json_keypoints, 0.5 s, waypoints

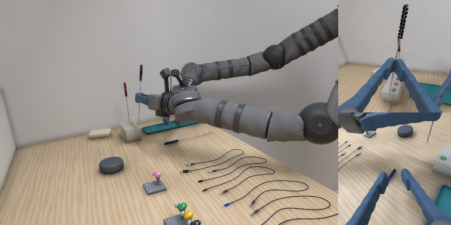R 724 16 69, 18 84 -52, 98 -21 0, 30. L 815 61 167, 81 -58 -3, -57 -79 -23, 1. Camera 418 993 394, 29 -92 -28, -96 -28 -10
{"right": {"points": [702.3, -84.1, 131.8, 699.1, 21.3, 69.4, 748.0, 10.9, 69.4]}, "left": {"points": [718.0, 130.7, 170.2, 809.4, 52.4, 164.7, 821.6, 69.1, 169.5]}}

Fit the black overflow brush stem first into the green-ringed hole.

{"right": {"points": [702.3, -84.2, 131.9, 699.1, 21.2, 69.5, 748.0, 10.8, 69.5]}, "left": {"points": [752.3, 100.2, 153.4, 852.5, 33.4, 153.3, 862.4, 51.3, 153.3]}}
